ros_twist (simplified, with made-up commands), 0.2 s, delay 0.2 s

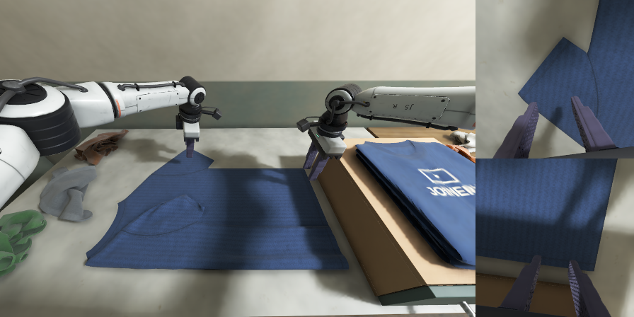R 529 -254 876, 0 0 -100, 100 1 0, 43. L 650 197 881, 18 27 -95, -94 -23 -25, 52. Base. Head 0 43. Camera 153 0 1291, 73 0 -68, 0 -100 0

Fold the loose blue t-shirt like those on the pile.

right_twist: {linear: {x: 0.051, y: -0.003, z: -0.014}, angular: {x: 0.00, y: 0.00, z: 0.00}}
right_gripper: {position: 0.048}
left_twist: {linear: {x: 0.035, y: 0.011, z: -0.009}, angular: {x: 0.24, y: 0.05, z: -0.46}}
left_gripper: {position: 0.052}
cmd_vel: {linear: {x: 0.000, y: 0.000}, angular: {z: 0.00}}
head: {pan: 0.00, tilt: 0.00}
